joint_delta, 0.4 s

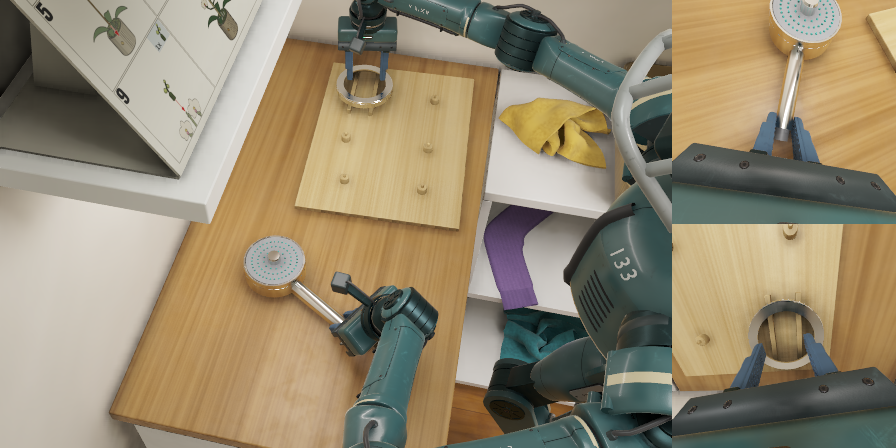R joints 77 40 -63 32 -111 92 -117, 583 -488 69, -1 0 -100, 96 28 -1, 54. L joints 87 32 -113 117 -141 58 80, 459 45 22, 52 -25 -81, -43 -90 0, 22. Torso joints 395. Base. Camera 283 620 1077, 19 -58 -80, -95 -31 0

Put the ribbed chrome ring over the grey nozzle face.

R501494498487497494494500 L500499500499500502501478 B500500500
